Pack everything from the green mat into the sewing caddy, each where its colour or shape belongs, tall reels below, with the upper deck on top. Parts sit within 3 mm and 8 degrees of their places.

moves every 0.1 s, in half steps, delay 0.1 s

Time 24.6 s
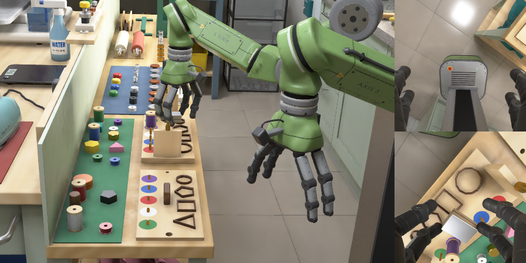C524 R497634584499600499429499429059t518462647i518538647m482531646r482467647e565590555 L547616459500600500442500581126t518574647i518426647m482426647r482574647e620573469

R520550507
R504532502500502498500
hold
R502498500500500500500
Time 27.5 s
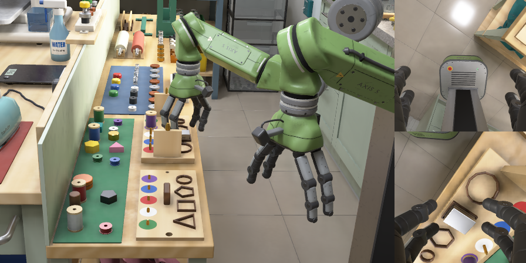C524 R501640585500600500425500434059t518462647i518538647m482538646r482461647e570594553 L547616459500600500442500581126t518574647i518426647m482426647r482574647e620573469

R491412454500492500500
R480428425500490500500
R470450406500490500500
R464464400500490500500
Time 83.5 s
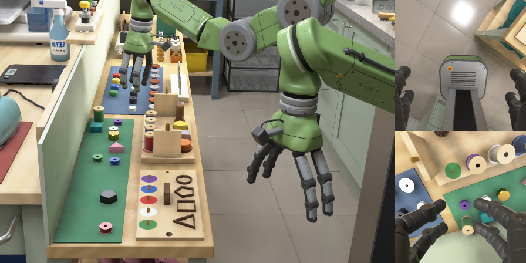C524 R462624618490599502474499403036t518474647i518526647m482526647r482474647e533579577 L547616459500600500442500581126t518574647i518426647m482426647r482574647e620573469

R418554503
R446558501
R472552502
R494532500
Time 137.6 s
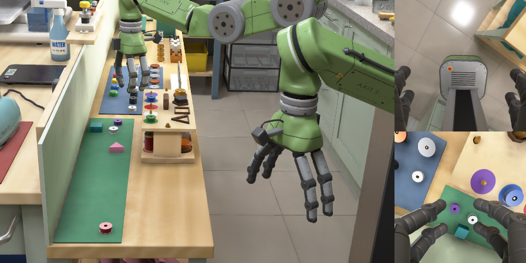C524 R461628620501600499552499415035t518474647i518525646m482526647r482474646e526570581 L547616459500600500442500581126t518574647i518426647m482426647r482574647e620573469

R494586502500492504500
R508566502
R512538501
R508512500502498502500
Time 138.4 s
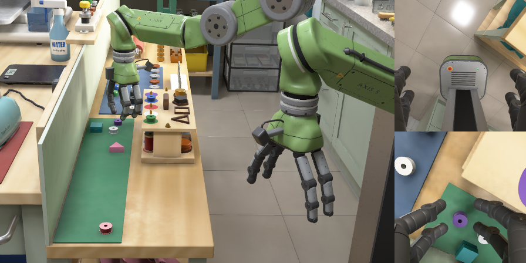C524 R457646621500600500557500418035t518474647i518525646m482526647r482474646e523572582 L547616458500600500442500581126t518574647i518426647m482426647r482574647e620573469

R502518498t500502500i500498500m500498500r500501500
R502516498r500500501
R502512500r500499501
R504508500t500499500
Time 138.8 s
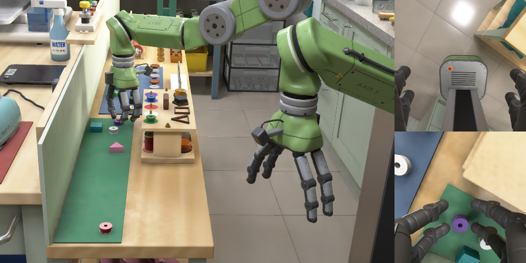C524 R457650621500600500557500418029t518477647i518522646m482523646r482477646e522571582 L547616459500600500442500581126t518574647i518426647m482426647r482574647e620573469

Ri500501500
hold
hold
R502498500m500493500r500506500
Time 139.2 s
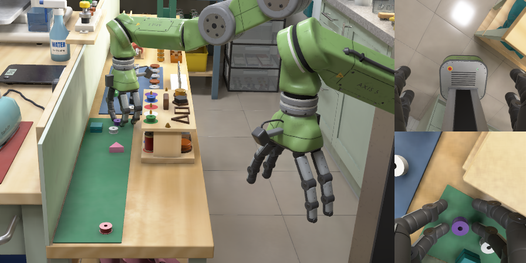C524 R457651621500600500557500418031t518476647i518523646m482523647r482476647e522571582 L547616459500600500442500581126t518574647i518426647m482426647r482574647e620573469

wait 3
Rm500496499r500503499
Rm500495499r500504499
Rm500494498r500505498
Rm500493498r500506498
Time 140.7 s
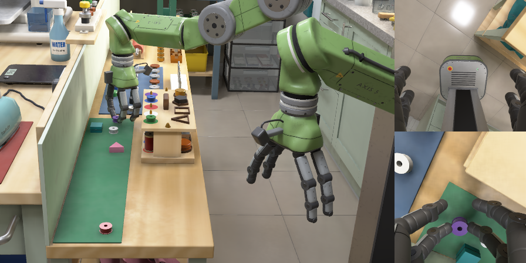C524 R456648621499600500557501418031t518476647i518524646m482516647r482481647e522571582 L547616459500600500442500581126t518574647i518426647m482426647r482574647e620573469

R504404500
R526406498
R554420499
R576438500
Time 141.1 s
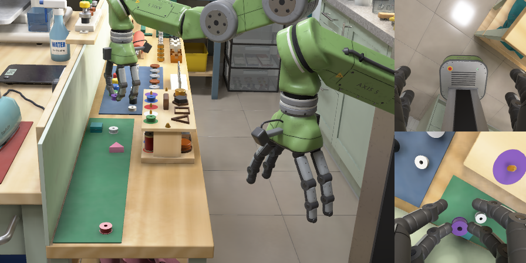C524 R456630620499600500557501418031t518476647i518524646m482516647r482481647e524569581 L547616459500600500442500581126t518574647i518426647m482426647r482574647e620573469

R592466501
R592486503
R578502503
R558508503
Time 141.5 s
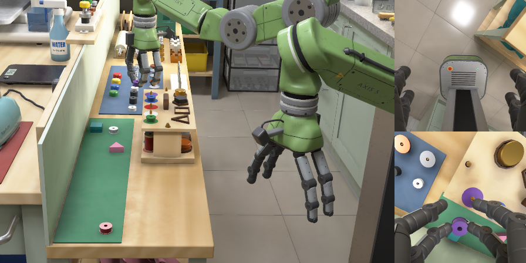C524 R473622621498600500557501418031t518476647i518524646m482516647r482481647e536574577 L547616459500600500442500581126t518574647i518426647m482426647r482574647e620573469

R534508502
hold
hold
hold
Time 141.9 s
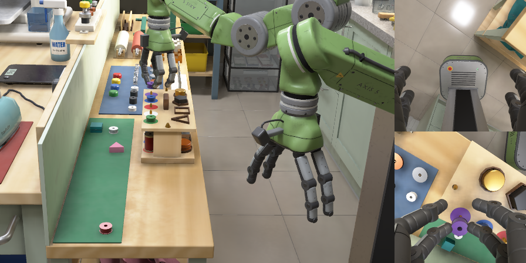C524 R480623621499600500557501418031t518476647i518524646m482516647r482481647e542576576 L547616459500600500442500581126t518574647i518426647m482426647r482574647e620573469

R502504498
R502510498500500498500
R504514498
R504514498
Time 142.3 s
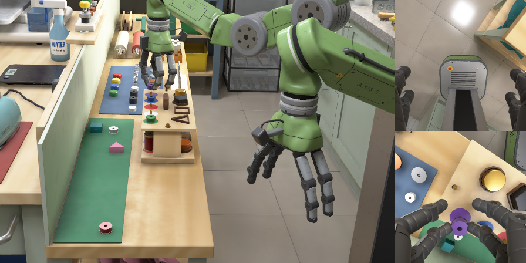C524 R480624621500600500557500418031t518476647i518524646m482516647r482481647e541576576 L547616459500600500442500581126t518574647i518426647m482426647r482574647e620573469

R502516500
R502514500
R502508500
R502502500
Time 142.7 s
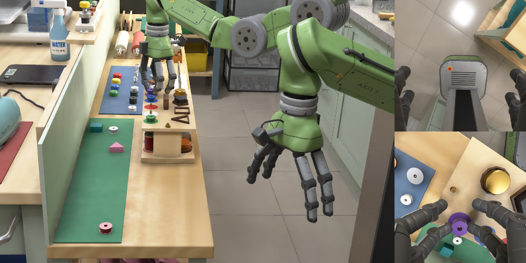C524 R480628621501600500557499418031t518476647i518524646m482516647r482481647e541577576 L547616459500600500442500581126t518574647i518426647m482426647r482574647e620573469

hold
hold
Rm500508500r500494500
Rm500511500r500489500
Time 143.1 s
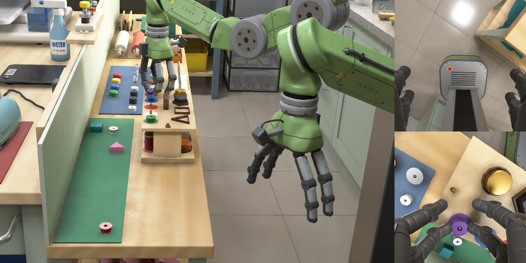C524 R480628621501600500557500418031t518476647i518524646m482516647r482481647e542578576 L547616459500600500442500581126t518574647i518426647m482426647r482574647e620573469

Rm500510499r500489499
Rm500510500r500495500
Rm500503500r500501500
Rm500499500r500504500
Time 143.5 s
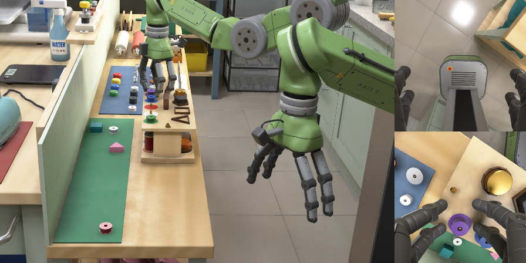C524 R480628621501600500557500418031t518476647i518524646m482527646r482471646e542578576 L547616459500600500442500581126t518574647i518426647m482426647r482574647e620573469

Rm500496500r500505500
Rr500503500
Rr500501500
hold
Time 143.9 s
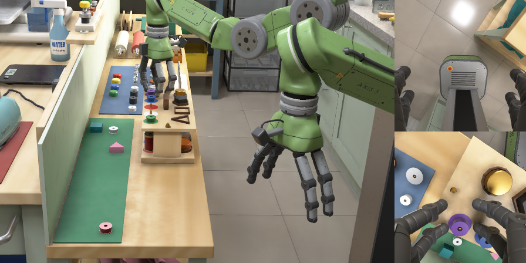C524 R480628621501600500557500418031t518476647i518524646m482525647r482476646e542578576 L547616459500600500442500581126t518574647i518426647m482426647r482574647e620573469

hold
R504478500m500499500
R498458496
R475454485
R450466469
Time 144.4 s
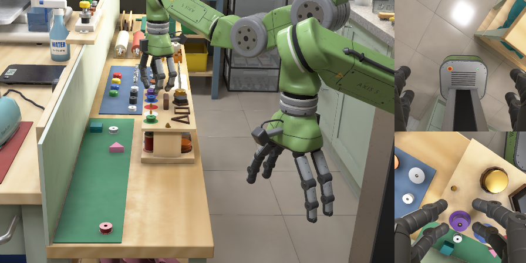C524 R480624621500600500557500418031t518476647i518524646m482524647r482476646e541576576 L547616459500600500442500581126t518574647i518426647m482426647r482574647e620573469

R429492458
R419520451
R423548454500500502500
R436566460
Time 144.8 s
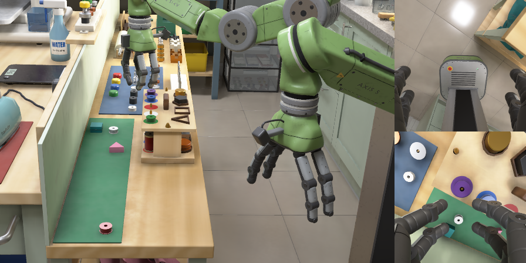C524 R467623613501600500557499418031t518476647i518524646m482524647r482476646e532573575 L547616458500600500442500581126t518574647i518426647m482426647r482574647e620573469

R456582472
R475586483
R492578492
R500560496500502504500
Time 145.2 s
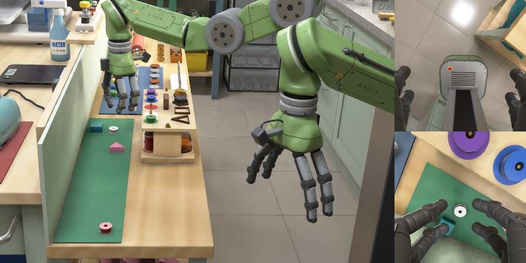C524 R456638607501600500558499418031t518476647i518524646m482524647r482476646e526575574 L547616459500600500442500581126t518574647i518426647m482426647r482574647e621573469

R502532500
R504512500
hold
hold
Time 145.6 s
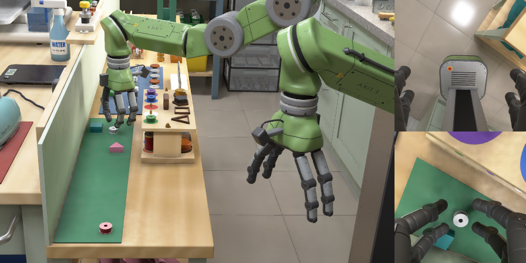C524 R456646607500600500557500418031t518476647i518524646m482524647r482476646e526576574 L547616459500600500442500581126t518574647i518426647m482426647r482574647e621573469

R502504500
R502512500
R504516500
R504516500
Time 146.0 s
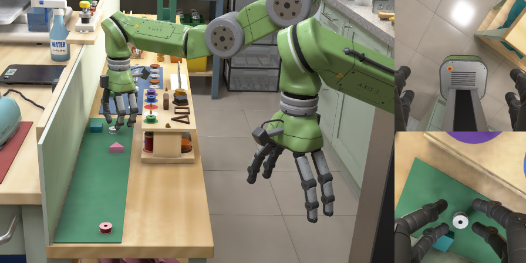C524 R456648606500600500557500418031t518476647i518524646m482524647r482476646e526577574 L547616458500600500442500581126t518574647i518426647m482426647r482574647e620573469

R502512500
R502508500
hold
hold
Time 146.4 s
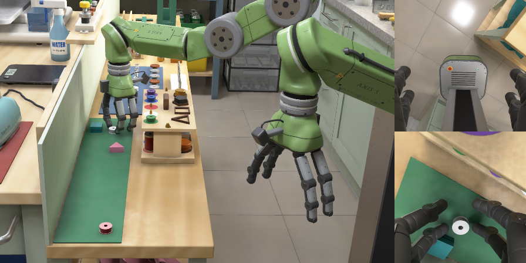C524 R456651607500600500557500418031t518476647i518524646m482524647r482476646e526577574 L547616459500600500442500581126t518574647i518426647m482426647r482574647e620573469

R502498500
hold
Rm500493500r500506500
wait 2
Rm500497500
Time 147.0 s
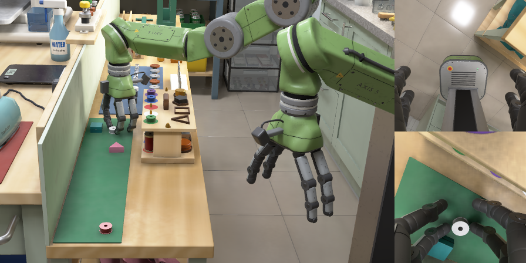C524 R456651607499600500557500418031t518476647i518524646m482519647r482480646e526577574 L547616459500600500442500581126t518574647i518426647m482426647r482574647e620573469

Rm500497500r500503500
Rm500495499r500504500
Rm500494499r500505500
Rm500493498r500506499
Rr500507499
Rm500493498r500508498
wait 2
R498478498
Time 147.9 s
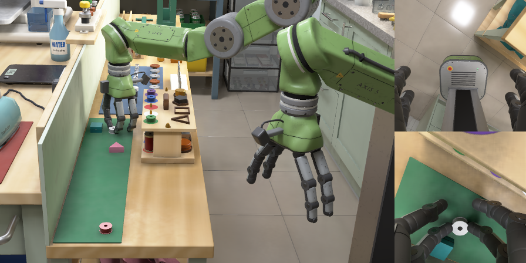C524 R456651607499600500557500418031t518476647i518524646m482517647r482482648e526577574 L547616459500600500442500581126t518574647i518426647m482426647r482574647e620573469

R494454496
R491422488
R499404478
R516400463
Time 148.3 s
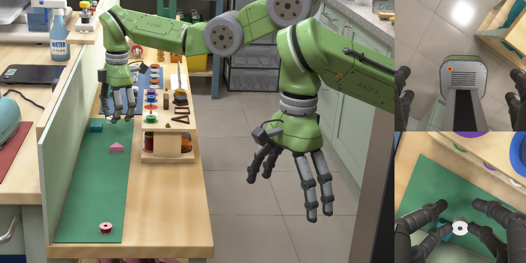C524 R454641605499600500557501418031t518476647i518524646m482517647r482482648e525576574 L547616459500600500442500581126t518574647i518426647m482426647r482574647e620573469

R539408450
R565430440
R580450435
R593472439
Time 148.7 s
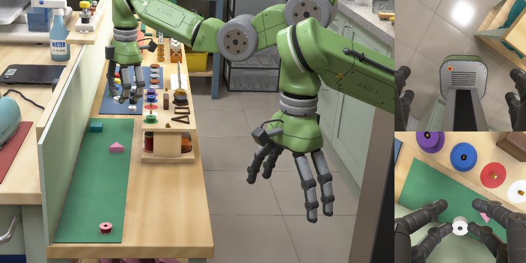C524 R463624595498600501557501418031t518476647i518524646m482517647r482482648e532577568 L547616458500600500442500581126t518574647i518426647m482426647r482574647e620573469

R595488446
R584502463
R565508478e557502479 Le500502500
R538506492
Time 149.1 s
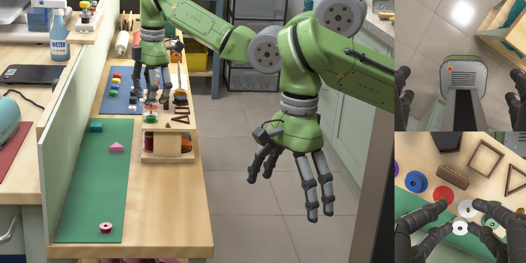C524 R480622586498600501557501418031t518476647i518524646m482517647r482482648e549581560 L547616458500600500442500581126t518574647i518426647m482426647r482574647e620573469

hold
hold
R502500500
hold
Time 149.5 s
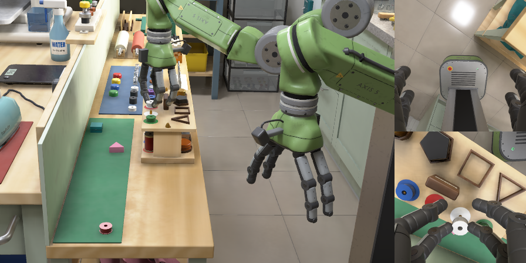C524 R483623585499600500557500418031t518476647i518524646m482517647r482482648e553580559 L547616459500600500442500581126t518574647i518426647m482426647r482574647e620573469

hold
R504504500502500500500
R504510500
R504512500
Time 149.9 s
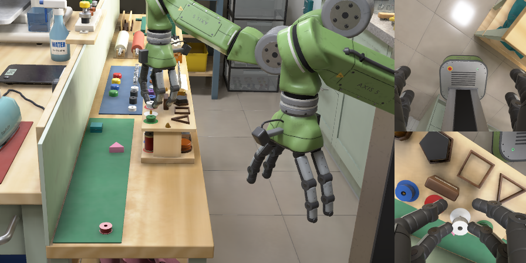C524 R483624585500600501557501418031t518476647i518524646m482517647r482482648e553581559 L547616459500600500442500581126t518574647i518426647m482426647r482574647e620573469

R502512500
R502514500
R502514500
R504510500
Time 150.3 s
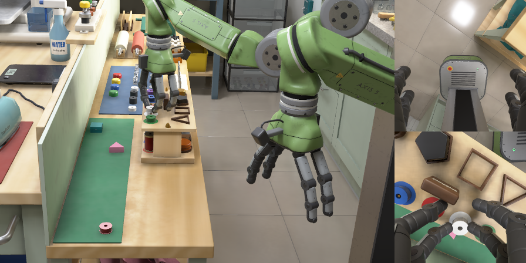C524 R483627585500600501557501418031t518476647i518524646m482517647r482482648e554582559 L547616458500600500442500581126t518574647i518426647m482426647r482574647e620573469

hold
hold
hold
Rm500511500r500491500
Rm500510499r500489500
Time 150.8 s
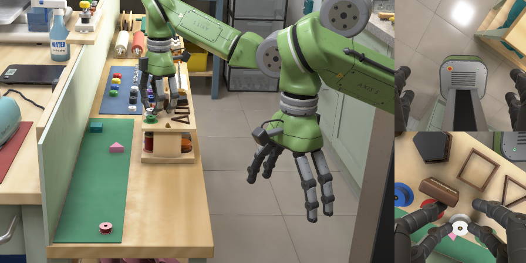C524 R483628585500600501557501418031t518476647i518524646m482517647r482482648e554583559 L547616458500600500442500581126t518574647i518426647m482426647r482574647e620573469

Rr500489499
Rr500496500
Rm500500501r500502499
Rm500498501
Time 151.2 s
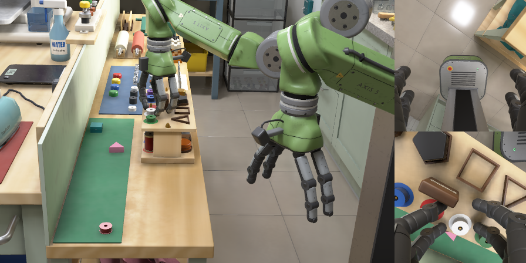C524 R483628585500600501557501418031t518476647i518524646m482526647r482473647e554583559 L547616459500600500442500581126t518574647i518426647m482426647r482574647e620573469

Rm500498500r500503500
Rr500502500
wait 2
R502478498t500496500i500504500m500503500r500497500
R496460494500496500500
R469454482500484500500m500503500
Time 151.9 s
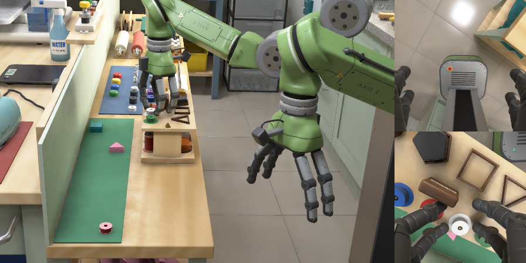C524 R483627585500600501557501418033t518475647i518524646m482525647r482475647e554582559 L547616459500600500442500581126t518574647i518426647m482426647r482574647e620573469

R442464467500474500500i500502500
R421486457500468500500
R417516453500466500500
R423546456498466502500
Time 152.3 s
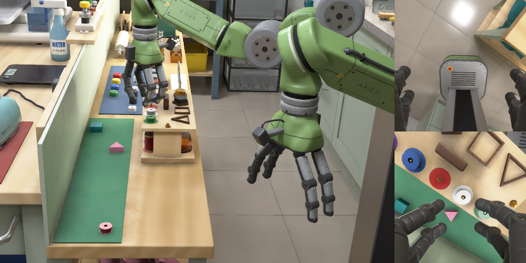C524 R473620579500600501569501427039t518472647i518528646m482528647r482472647e545577559 L547616458500600500442500581126t518574647i518426647m482426647r482574647e620573469

R436566464498466502500
R458582474498466502500
R477588483500470502500
R492580492500480504500
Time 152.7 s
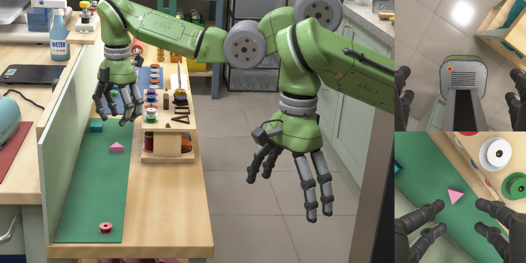C524 R459632572501600500584499446040t518472647i518528646m482528647r482472647e534578558 L547616458500600500442500581126t518574647i518426647m482426647r482574647e620573469

R500560498
R504532500
R504510500
R502500500
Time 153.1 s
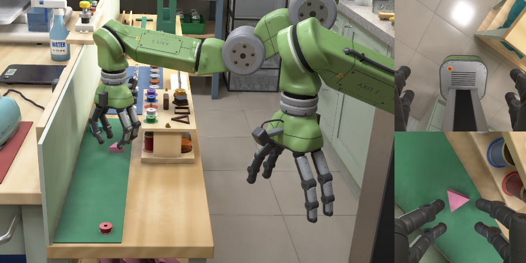C524 R457645571500600500589500454040t518472647i518528646m482528647r482472647e534582558 L547616459500600500442500581126t518574647i518426647m482426647r482574647e620573469

hold
hold
R502504500
R502512500
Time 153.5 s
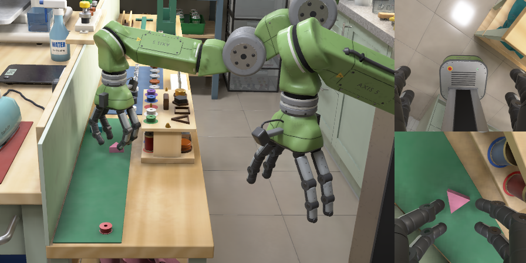C524 R457645571499600500589501454040t518472647i518528646m482528647r482472647e534582558 L547616458500600500442500581126t518574647i518426647m482426647r482574647e620573469

R502518500
R502518500
R502514500
R502508500
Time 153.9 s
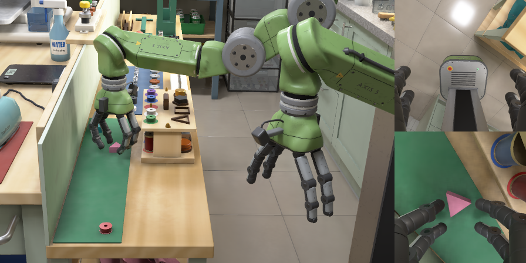C524 R457649571499600500589501454040t518472647i518528646m482528647r482472647e534582558 L547616459500600500442500581126t518574647i518426647m482426647r482574647e620573469

hold
R502500500
hold
hold
Rt500507500i500493500
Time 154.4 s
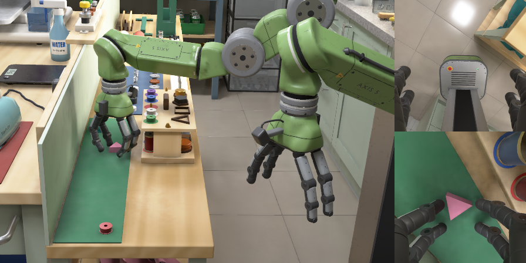C524 R457650571499600500589501454040t518472647i518528646m482528647r482472647e534583558 L547616459500600500442500581126t518574647i518426647m482426647r482574647e620573469

hold
Rt500505500
Rt500503500i500496500
Rt500504500i500494500
Rt500505499i500492499
Rt500506498i500490498
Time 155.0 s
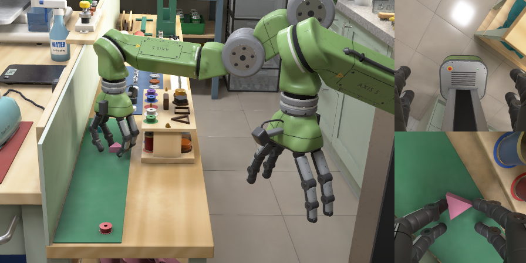C524 R457650571499600500589501454030t518478647i518523647m482528647r482472647e534583558 L547616459500600500442500581126t518574647i518426647m482426647r482574647e620573469

Rt500507497i500488497
Rt500508497i500487496
hold
hold
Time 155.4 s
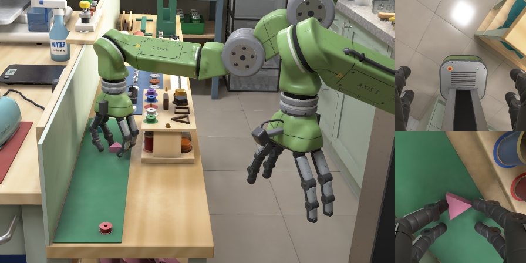C524 R457650571499600500589501454028t518478647i518522647m482528647r482472647e534583558 L547616459500600500442500581126t518574647i518426647m482426647r482574647e620573469

R500478498500504500500
R496456498500508500500
R494426498500516500500
R502408498500524500500
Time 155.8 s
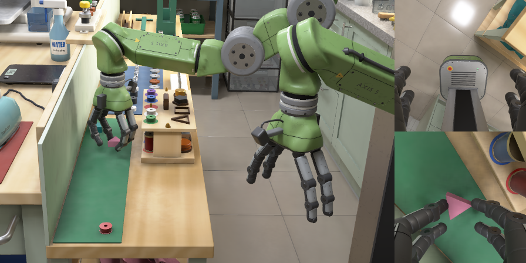C524 R456645571499600500587501450028t518478647i518522647m482528647r482472647e533582558 L547616459500600500442500581126t518574647i518426647m482426647r482574647e620573469

R520398499500528500500
R542402500500530500500
R568418500500530500500
R588438499498532498500
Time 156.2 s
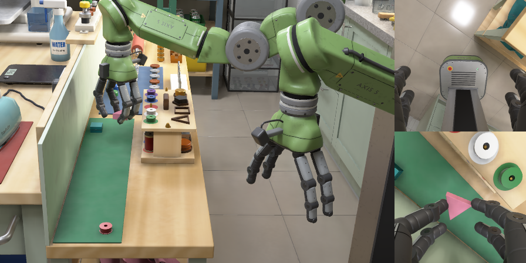C524 R461625570498600501575502434028t518478647i518522647m482528647r482472647e536579558 L547616459500600500442500581126t518574647i518426647m482426647r482574647e620573469

R604462500498530498500
R608480502500530498500
R608500502500530498500
R602514502500528496500
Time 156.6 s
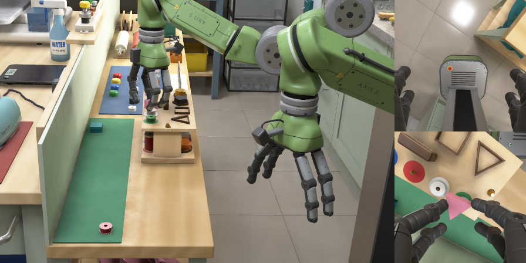C524 R481618570498600500560502420028t518478647i518522647m482528647r482472647e552580556 L547616459500600500442500581126t518574647i518426647m482426647r482574647e620573469

R584524503500524496500
R560524502500518498500
R534516502500510498500
R514508501
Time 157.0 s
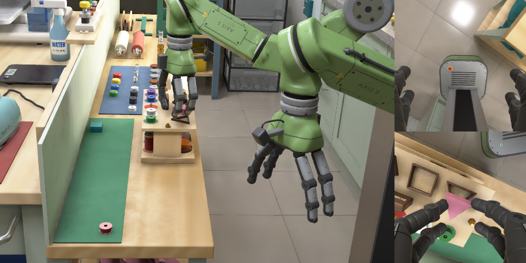C524 R496623571498600500547501412028t518478647i518522647m482528647r482472647e567584553 L547616458500600500442500581126t518574647i518426647m482426647r482574647e620573469

hold
hold
R502498500
hold
